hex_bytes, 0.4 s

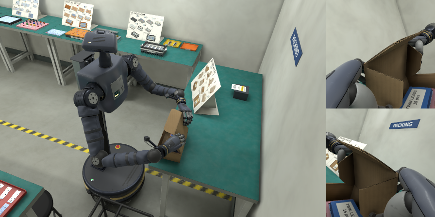R 123 1015 908, 31 72 62, 70 -61 36, 53, tips 14 15 125, 21 84 125, 4 81 125, -13 77 121, -28 79 109. L 168 1016 1062, -8 72 -69, -39 61 69, 54, tips 15 -13 124, 21 -83 125, 4 -81 125, -13 -77 122, -28 -79 109. Base. Camera 1956, 3 65 76, 100 -5 0

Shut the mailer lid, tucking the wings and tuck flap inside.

86C6D08746FC6036677248017FD8007F981B80080180F80180080C8007FF81380088494185E9115EE9616EE7FF81E8008007E68008008008008007F18007FF7F1800800800800
